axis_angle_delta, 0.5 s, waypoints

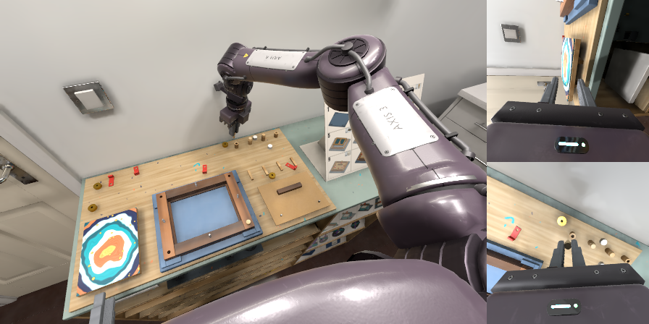R 667 -189 112, 12 7 -99, 50 -87 0, 12. L 277 266 51, 99 1 -16, -16 0 -99, 36. Base. Camera 126 -26 633, 58 -22 -78, -35 -94 0

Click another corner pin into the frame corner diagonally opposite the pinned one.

right position: -9.1 18.2 1.0; rotation: -0.47 0.84 0.26 0.3; gripper: 0.0
left position: 0.0 0.0 0.0
base: 0.0 0.0 0.0
